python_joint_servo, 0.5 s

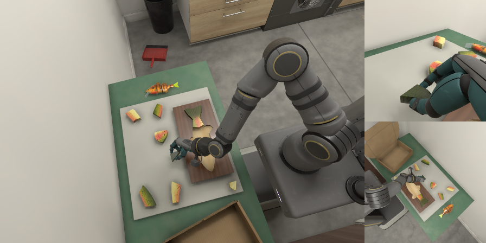R joints 66 49 49 131 27 -48 3, 494 -126 66, 56 24 -79, 41 -91 2, 9, tips 13 24 104, 13 55 105, 6 37 54. Torso joints 575. Base. Camera 455 74 838, -3 -39 -92, -97 24 -7
arm.servo_j([1.146, 0.862, 0.857, 2.292, 0.473, -0.843, 0.049])
arm.gripper.move(0.009)
arm.move_thumb(0.013, 0.024, 0.104)
arm.move_index(0.013, 0.055, 0.105)
arm.move_middle(0.006, 0.037, 0.054)
torso.move(0.575)
base.move(0.000, 0.000, 0.000)

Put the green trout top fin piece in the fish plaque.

arm.servo_j([1.788, 1.077, 1.028, 2.224, -0.414, -0.055, -0.089])
arm.gripper.move(0.000)
arm.move_thumb(0.014, 0.037, 0.101)
arm.move_index(0.015, 0.042, 0.101)
arm.move_middle(0.006, 0.038, 0.053)
